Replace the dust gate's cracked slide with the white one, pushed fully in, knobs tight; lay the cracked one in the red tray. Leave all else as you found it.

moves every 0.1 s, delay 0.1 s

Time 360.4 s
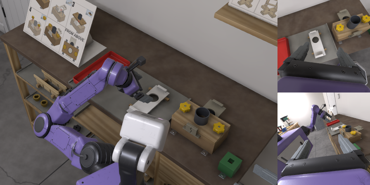C547 R577724386431514571572516567094e590715267 L507745491551577538539519410094e420762458

hold
B501500505
B503500517
B507500534
L499500501 B511500550
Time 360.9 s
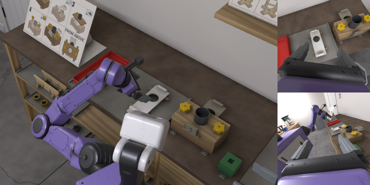C547 R576724389429514569570516569094e592715269 L504745491550577540541519411094e419762458

R500500502 B513501563
R500500502 L499501501 B515501572
R499500501 L498500500 B515501575
B515501573
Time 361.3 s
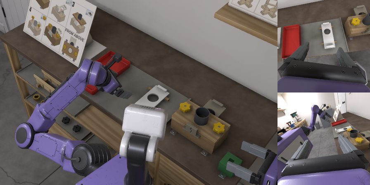C547 R572724407418514555557516581094e608715290 L482745495542577548557519420094e406762448

B514501568
B512501557
B509500543
L501500500 B506500526
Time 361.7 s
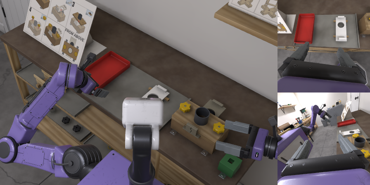C547 R564724425409514539541516590094e622715317 L460746495533577555570519431094e393763433

hold
R501500498 L502500500
hold
hold
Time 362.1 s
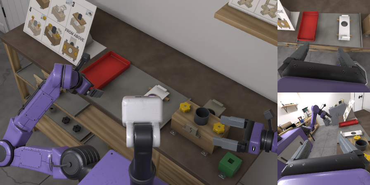C547 R563724428408514537539516591094e624715324 L457746495531577556572519433094e391762430

hold
hold
hold
R500497502500501501500
R500493507500503503500
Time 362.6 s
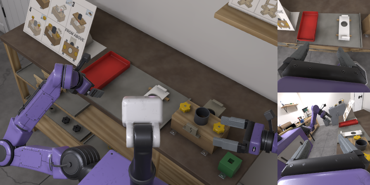C547 R563724427408514537539516591094e624715324 L457746495531577556572519433094e391762430

R501487514499506505500
R502480522498509508500
R504473529497513511500
R506467537497516514500
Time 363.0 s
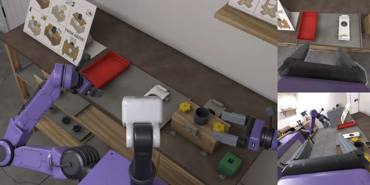C547 R563720432410510542543519588094e624715325 L457746495531577556572519433094e391762430

R509462543496520517500
R513459549494523520500
R517457553492526522500
R521458556489528525500
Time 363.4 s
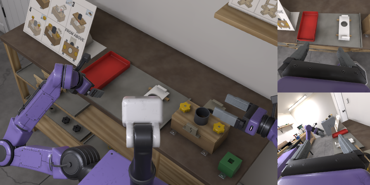C547 R566709445419497559555532577094e623712329 L457746495531577556572519433094e391762430

R525461558486530526500
R529468558483531528500
R531477556480532529500
R530488552476532530500
